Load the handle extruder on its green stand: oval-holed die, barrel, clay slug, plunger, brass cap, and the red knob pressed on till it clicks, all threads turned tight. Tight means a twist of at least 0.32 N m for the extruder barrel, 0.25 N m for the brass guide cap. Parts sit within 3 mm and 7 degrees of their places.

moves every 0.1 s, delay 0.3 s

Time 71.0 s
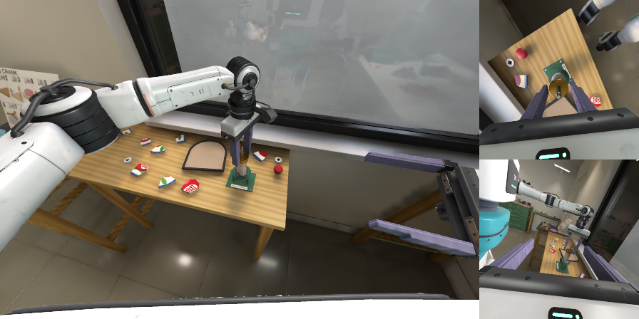C549 R563565289405507532530481593128e606595204 L502602340500600499462499408056e439536300

L500500500500447500500
L500501500500447500500
L500501500500447501500
L500500500500448501500
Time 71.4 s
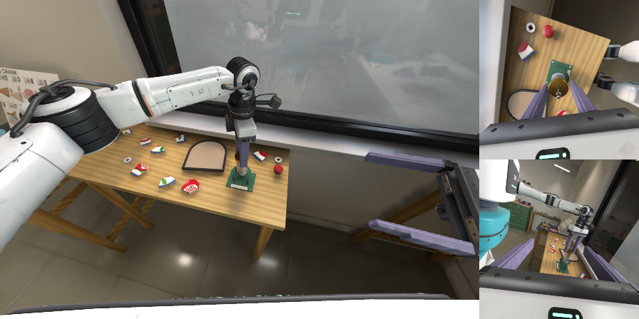C549 R563565289405507532530481593128e606595204 L502602339500600499539499408056e438536300

L501499500500448500500
L501500500500447500500
L500500500500447500500
L500500500500448500500
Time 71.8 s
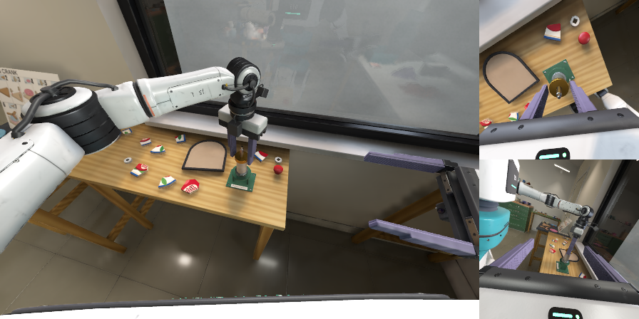C549 R563565289405507532530481593128e606595204 L502602339500600500593500463056e439536300

L500500500500448500500
L500500500500447500500
L500500500499447500500
L500500500499447500500
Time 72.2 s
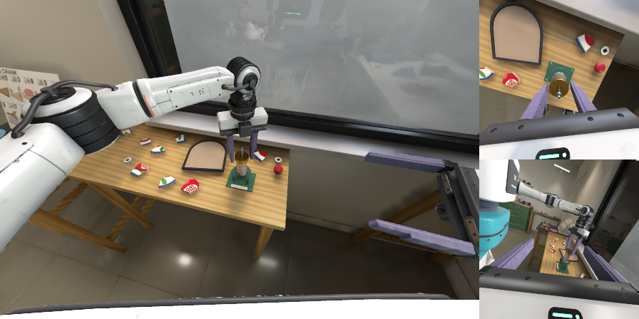C549 R562565289405507532530481593128e606595204 L502602339500600500592500540056e438536300

L500500500500448500500
L500500500500450501500
L500500501500454501500
L500500501500465500500
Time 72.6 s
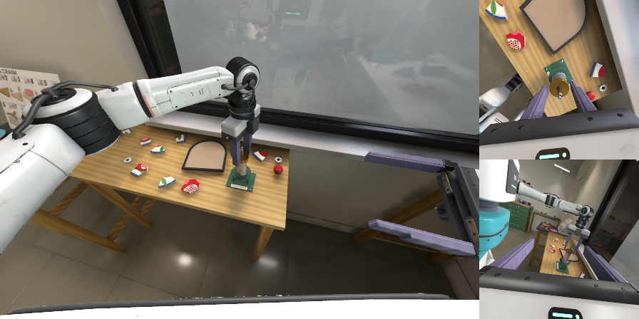C549 R563565289405507532530481593128e606595204 L502602340500600499536501593056e438537300

L500500500500482500500
hold
hold
L500500500500500500460
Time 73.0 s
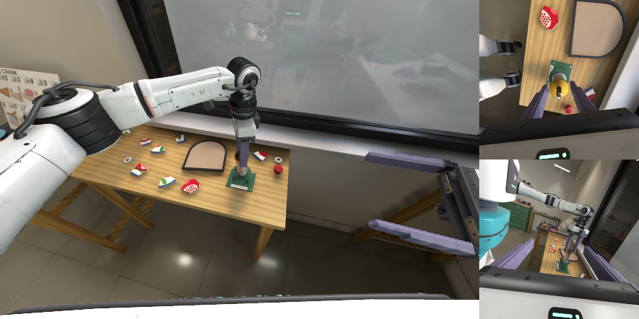C549 R563565289405507532530481593128e606595204 L502602340500600500478500597056e439537300

L500500500500500500460
L500500500500500500460
hold
L500500500500500500460
L500500500500501500490
